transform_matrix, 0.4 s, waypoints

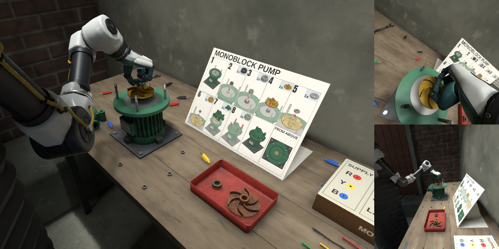R 498 -379 197, 1 0 -100, 53 -85 0, 0, tips 23 43 102, 20 54 106, 7 45 63, -11 43 56, -22 41 51. Base. Camera -316 -438 592, 82 -9 -57, -12 -99 -1
matrix: 0.846 0.534 0.010 0.498 0.534 -0.846 0.002 -0.379 0.010 0.004 -1.000 0.197; gripper: 0.000; thumb: 0.023 0.043 0.102; index: 0.020 0.054 0.106; middle: 0.007 0.045 0.063; ring: -0.011 0.043 0.056; little: -0.022 0.041 0.051
base: 0.000 0.000 0.000

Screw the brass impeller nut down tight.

matrix: 0.846 0.534 0.010 0.496 0.534 -0.846 0.003 -0.379 0.010 0.003 -1.000 0.197; thumb: 0.020 0.054 0.096; index: 0.022 0.039 0.098; ring: -0.011 0.043 0.055; little: -0.021 0.041 0.052
